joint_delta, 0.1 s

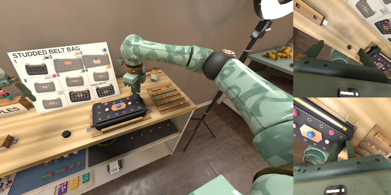R joints 102 27 -85 85 128 -116 54, 563 -127 940, 1 1 -100, 68 -73 0, 25. L joints 104 47 -73 84 143 -139 111, 563 309 1020, 0 0 -100, 35 -94 0, 110. Torso joints 244. Base. Camera 183 -30 1282, 67 -27 -70, -37 -93 0

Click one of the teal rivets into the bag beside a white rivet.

R510538484515508514565500 B500500500
